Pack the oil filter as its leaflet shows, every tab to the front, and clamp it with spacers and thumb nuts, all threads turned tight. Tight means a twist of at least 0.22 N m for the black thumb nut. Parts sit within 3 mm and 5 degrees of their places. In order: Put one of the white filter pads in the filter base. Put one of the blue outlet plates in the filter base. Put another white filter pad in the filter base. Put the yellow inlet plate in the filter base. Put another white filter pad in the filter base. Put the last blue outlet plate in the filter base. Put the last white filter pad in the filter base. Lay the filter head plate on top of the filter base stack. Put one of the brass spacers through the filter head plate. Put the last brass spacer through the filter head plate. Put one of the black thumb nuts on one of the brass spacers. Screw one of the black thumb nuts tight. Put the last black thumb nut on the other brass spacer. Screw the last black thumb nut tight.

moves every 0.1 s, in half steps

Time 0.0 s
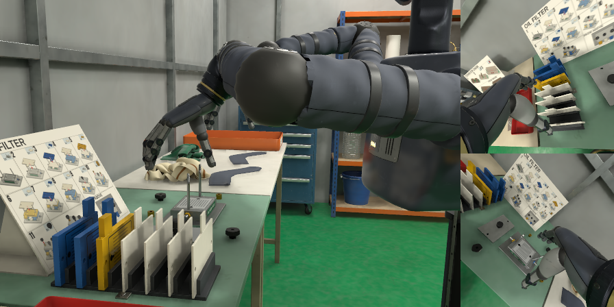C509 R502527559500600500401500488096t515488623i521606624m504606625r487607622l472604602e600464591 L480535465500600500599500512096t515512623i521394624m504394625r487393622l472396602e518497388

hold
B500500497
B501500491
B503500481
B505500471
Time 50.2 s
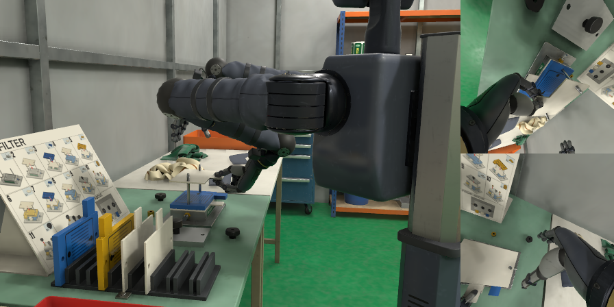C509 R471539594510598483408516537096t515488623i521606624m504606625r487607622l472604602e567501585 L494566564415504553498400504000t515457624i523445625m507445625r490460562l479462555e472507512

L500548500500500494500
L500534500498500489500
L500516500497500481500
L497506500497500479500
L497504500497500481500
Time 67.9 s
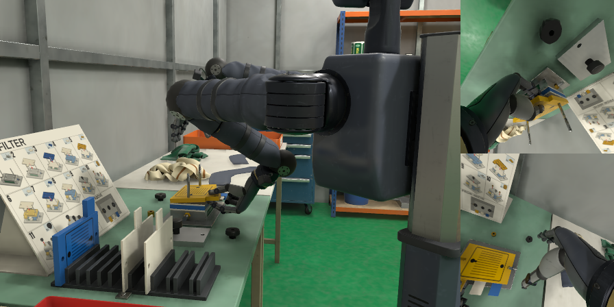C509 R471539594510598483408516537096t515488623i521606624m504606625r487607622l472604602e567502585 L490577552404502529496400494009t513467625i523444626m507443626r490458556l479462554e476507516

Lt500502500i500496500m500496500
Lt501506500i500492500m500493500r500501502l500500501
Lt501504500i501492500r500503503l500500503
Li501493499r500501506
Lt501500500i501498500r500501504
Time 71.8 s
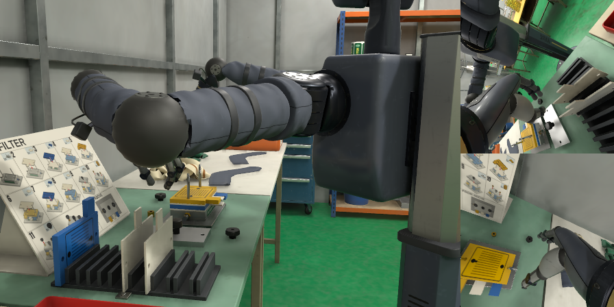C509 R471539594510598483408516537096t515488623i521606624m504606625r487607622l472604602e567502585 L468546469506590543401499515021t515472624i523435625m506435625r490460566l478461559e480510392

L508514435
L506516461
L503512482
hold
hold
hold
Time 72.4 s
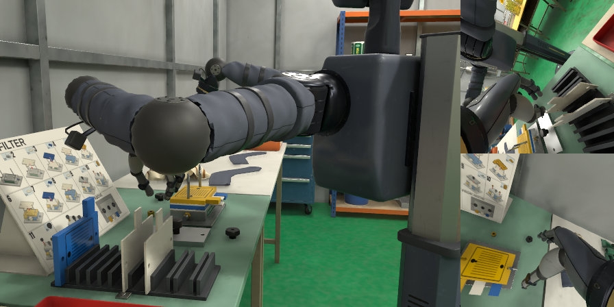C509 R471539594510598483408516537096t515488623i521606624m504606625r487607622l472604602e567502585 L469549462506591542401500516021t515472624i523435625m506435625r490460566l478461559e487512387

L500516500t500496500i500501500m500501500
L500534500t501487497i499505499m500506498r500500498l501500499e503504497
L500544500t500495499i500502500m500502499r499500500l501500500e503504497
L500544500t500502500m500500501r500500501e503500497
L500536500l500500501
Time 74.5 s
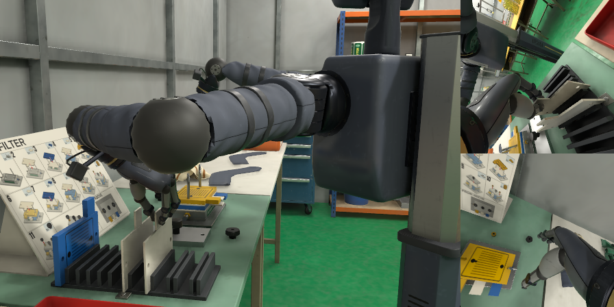C509 R471539594510598483408516537096t515488623i521606624m504606625r487607622l472604602e567502585 L469561462507591541401501516000t515462624i523447625m506447625r490460565l479461559e487511387

Lt506461477i496517490m498519488l501500497
Lt506463479r500500497
Li496518491r500500497l501499498
Ll500500498
Lr500500497l500500498
Ll500500498
Ll501501499
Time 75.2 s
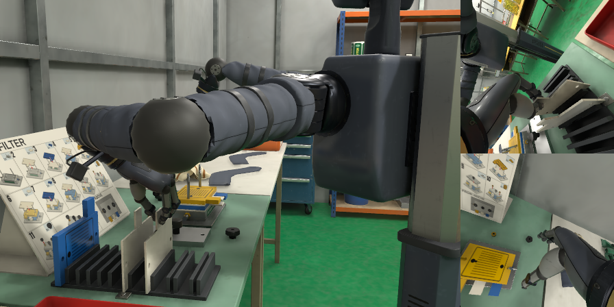C509 R471539594510598483408516537096t515488623i521606624m504606625r487607622l472604602e567502585 L469561462507591541401501516000t515460623i523447625m507448625r491460560l479460554e487511387

hold
Lr499499499
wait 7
L498488501
L498474501
L500470500
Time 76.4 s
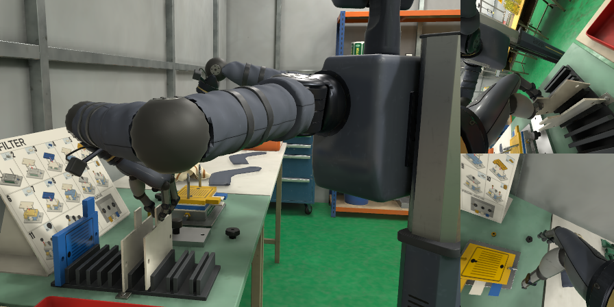C509 R471539594510598483408516537096t515488623i521606624m504606625r487607622l472604602e567502585 L469558462507591541401501516000t515460623i523447625m507448625r490459559l479461554e487511387

L502468499
L501464502501498502500
L502458506500498503500e498506501
L504440520500500506500e487506509
L507422536502500509500e471500522
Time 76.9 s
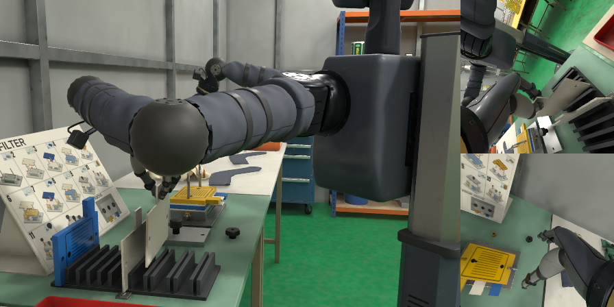C509 R471539594510598483408516537096t515488623i521606624m504606625r487607622l472604602e567502585 L469547464505591542401498515000t515460623i523447625m507448625r490459559l479461554e486512388

L513426558502500514500
L520438578503500519500
L523452591503500521500
L524466595502500524500
L525478600504500526500
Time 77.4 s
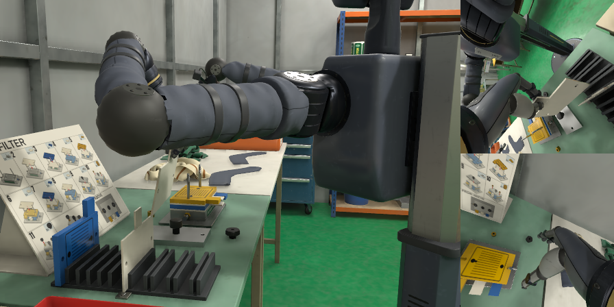C509 R471539594510598483408516537096t515488623i521606624m504606625r487607622l472604602e567502585 L473531485488590543403480515000t515460623i523447625m507448625r490459559l479461554e471507400

L526486601505500527500
L528494603506500529500
L528498603508502530500
L529506601506502532500e455460604
L529512601506500534500
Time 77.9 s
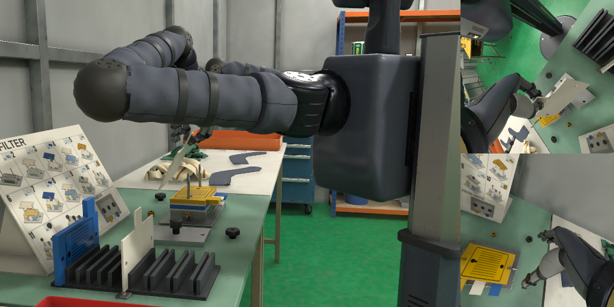C509 R471539594510598483408516537096t515488623i521606624m504606625r487607622l472604602e567502585 L480529513464581546413453514000t515460623i523447625m507448625r490459559l479461554e456498426

L530514596506500537500
L529518589506500537500
L525522581507500536500
L523526575507502536500
L522528568506502537500e511474611
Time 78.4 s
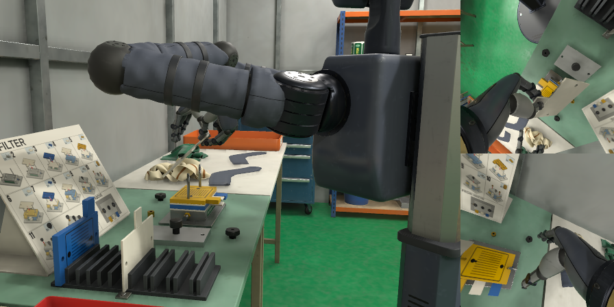C509 R471539594510598483408516537096t515488623i521606624m504606625r487607622l472604602e567502585 L486534537439562550434426511000t516460623i523447625m507448625r490459559l479461554e452490459

L521528564504500536500
L520530560506500537500
L517534554506500537500
L515534548504500536500
L512536545503500537500
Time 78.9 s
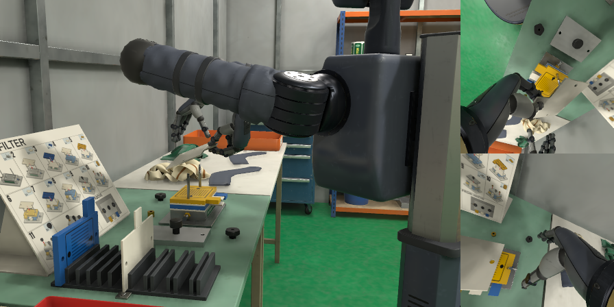C509 R471539594510598483408516537096t515488623i521606624m504606625r487607622l472604602e567502585 L491541554422535552463408507000t516460623i523447625m507448625r490459559l479461554e459486488

L512538542504500539500
L513540536504502536500
L511540528505502530500
L507538520504500526500
L505534512503500519500
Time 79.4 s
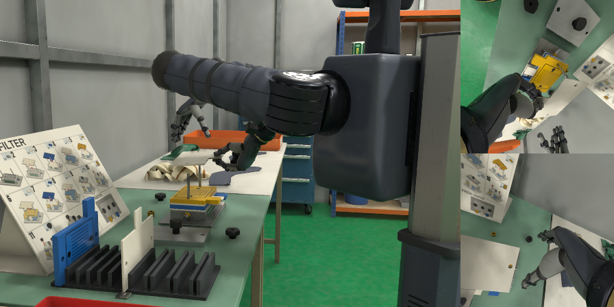C509 R471539594510598483408516537096t515488623i521606624m504606625r487607622l472604602e567502585 L494551563415508553493400504000t516460623i523447625m507448625r490459559l479461554e471491509

L502526506502502511500
L501514502
L500504500
hold
hold
hold
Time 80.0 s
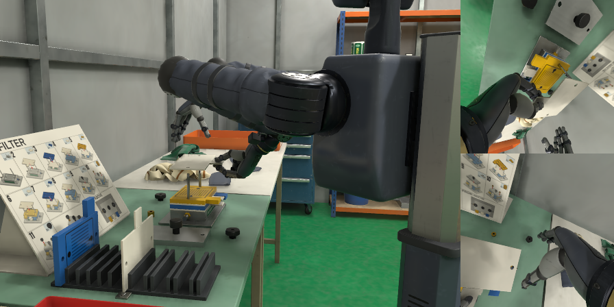C509 R471539594510598483408516537096t515488623i521606624m504606625r487607622l472604602e567502585 L494554564416503554498400503000t516460623i523447625m507448625r490459559l479461554e473494511

L501506502496500501500
L503514500491500502500
L502518499489500502500
L500518500490500501500
L500514500
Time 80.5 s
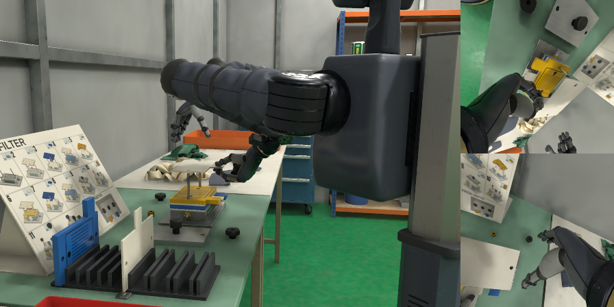C509 R471539594510598483408516537096t515488623i521606624m504606625r487607622l472604602e567502585 L494558564416506553499401510000t516460623i523447625m507448625r490459559l479461554e474496513

L502512499498500501500
hold
L503504500
L501502502
L497502503
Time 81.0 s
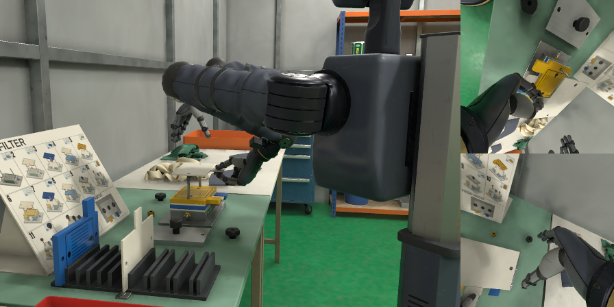C509 R471539594510598483408516537096t515488623i521606624m504606625r487607622l472604602e567502585 L494560564416506553500401511000t516460623i523447625m507448625r490459559l479461554e474497514

L497502500
L497502497
L499510498
L500514500
L500510500
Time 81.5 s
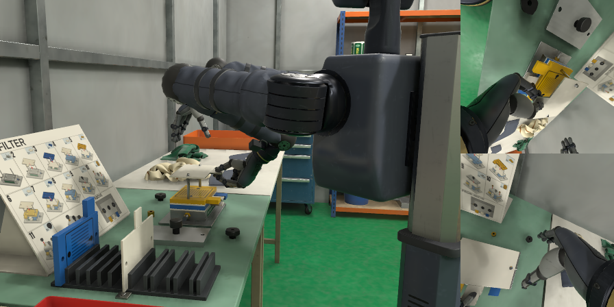C509 R471539594510598483408516537096t515488623i521606624m504606625r487607622l472604602e567502585 L494562564416506553499401511000t516460623i523447625m507448625r490459559l479461554e474498514

hold
hold
hold
L500516500
L501534502500500497500
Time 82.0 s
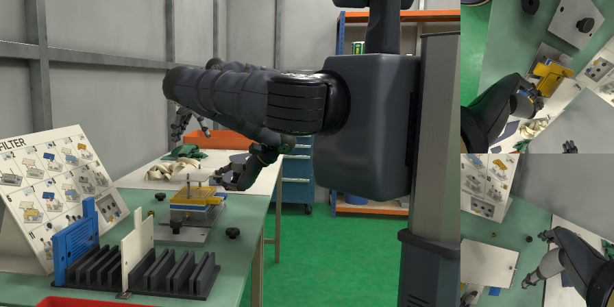C509 R471539594510598483408516537096t515488623i521606624m504606625r487607622l472604602e567502585 L494565564416506553499401511000t516460623i523447625m507448625r490459559l479461554e475499514

L500536503499500493500
L498526501500500487500
L497514500498500483500
L497506500499500480500e478492477
L498502501497500481500
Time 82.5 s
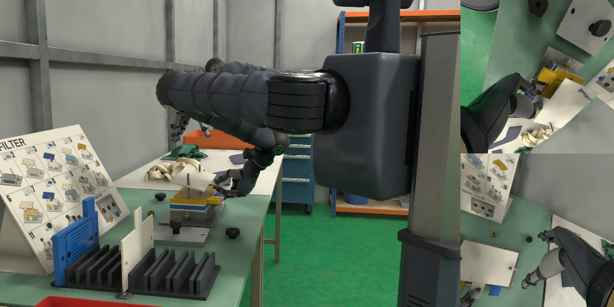C509 R471539594510598483408516537096t515488623i521606624m504606625r487607622l472604602e567501585 L494570564417518553485402512000t515459623i523446625m507447626r490459559l479461554e471502511

L498500501497500484500
L497502500498500489500
hold
hold
Lt504473486i497515493m498515491l500501500
Lt501490496i499505498m499505497l500501500
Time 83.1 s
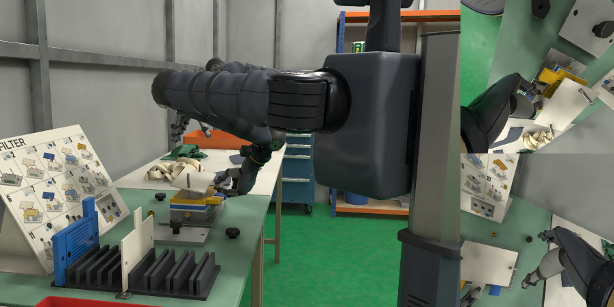C509 R471539594510598483408516537096t515488623i521606624m504606625r487607622l472604602e567501586 L494570564419524553480403512000t515459623i522446625m507447626r490459559l479461554e469501509

Lt500501500i501499500m500499500l500499500
Lt500502500i501499500m501498500l500499500
Lt500503500i500498500m501497500
Lt500504500i500497499m500497499l501500500
Lt500506501i501496499m500494499r500500502l501500502
